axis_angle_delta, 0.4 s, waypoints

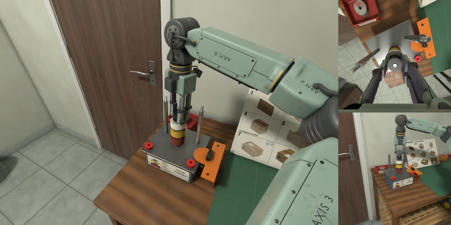R 660 167 227, 0 0 -100, -49 -87 0, 33. Base. Head 22 35. Camera 238 32 545, 76 30 -58, 37 -93 0

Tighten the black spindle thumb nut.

position: 0.1 -0.1 0.0; rotation: 0.00 0.00 -1.00 51.9; gripper: 3.0
base: 0.0 0.0 0.0
head: -0.1 0.0
